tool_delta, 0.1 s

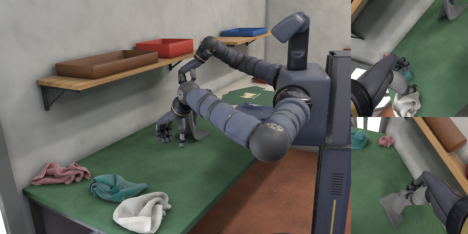R 35 369 1492, -2 100 -1, -100 -2 4, 0, tips 15 39 124, 22 52 126, 5 50 126, -13 47 121, -28 49 109. L -27 454 1078, 0 100 0, 63 0 -77, 52, tips 15 -13 124, 21 -80 125, 4 -80 125, -13 -81 122, -27 -83 109. Base. Camera 647, -2 32 95, 100 5 0

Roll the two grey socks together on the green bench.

R508483471498499506500t507542474i495472485m500486492r500500500l500500500 L500500500500500500501t500500500i500500500m500501500r500500500l500500500 B500500500
